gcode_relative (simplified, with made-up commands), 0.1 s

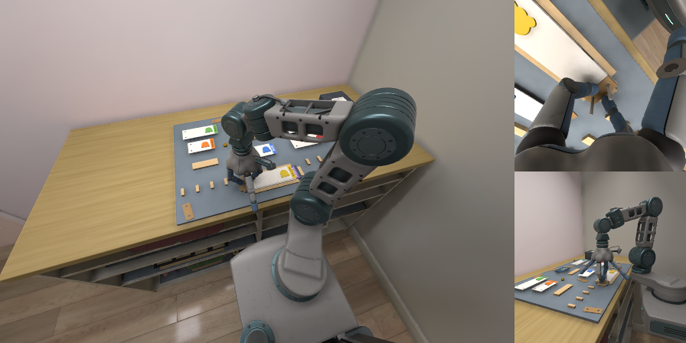R 376 78 1003, -1 0 -100, 0 100 0, 14, tips 0 -17 157, 124 0 138, 0 16 157, -124 0 138. Base. Head -17 53. Camera 11 142 1545, 58 -17 -80, -29 -96 0

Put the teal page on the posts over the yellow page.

G91 G1 X0.0 Y0.0 Z8.0 A0.0 B0.0 C0.0 S38.4
M100 (thumb) 0.0 -9.0 0.0
M100 (middle) 0.0 9.4 0.0
